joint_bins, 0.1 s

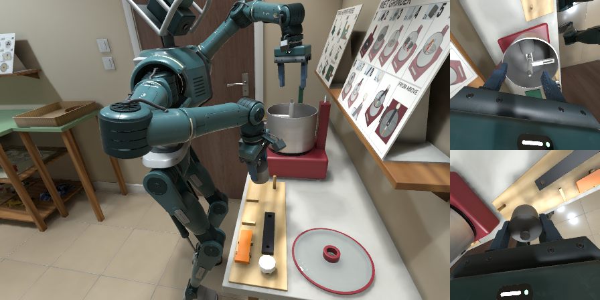R joints 91 86 -101 133 -94 68 -104, 332 -286 161, 12 22 -97, -47 -84 -25, 57. L joints 130 -3 -115 72 -47 81 115, 459 -57 367, 7 2 -100, -79 61 -4, 69. Torso joints 435. Base. Camera 306 -905 551, -11 88 -45, 99 8 -7

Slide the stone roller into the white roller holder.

130 128 134 129 139 113 126 111 126 129 134 131 121 128 101 160 128 128 128 128
